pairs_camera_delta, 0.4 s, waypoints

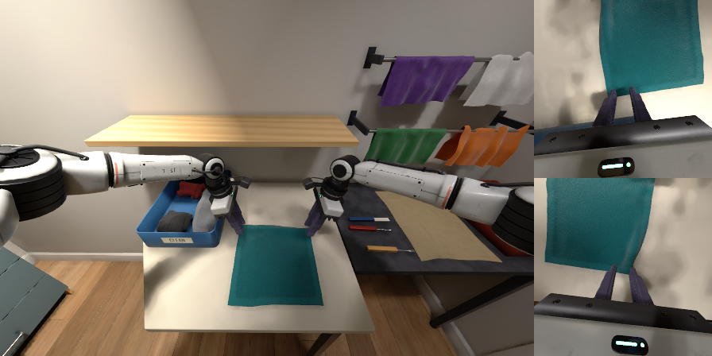R 149 174 620, -22 77 59, 2 -60 80, 31. L -94 169 625, 23 78 59, -2 61 -79, 31. Base. Head 0 38. Camera 577, 0 -79 -61

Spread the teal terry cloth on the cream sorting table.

R: position x=-5 y=+3 z=+25 rotation rx=+0.4 ry=+0.1 rz=+0.0 | L: position x=+4 y=+0 z=+29 rotation rx=+0.5 ry=-0.1 rz=-0.1
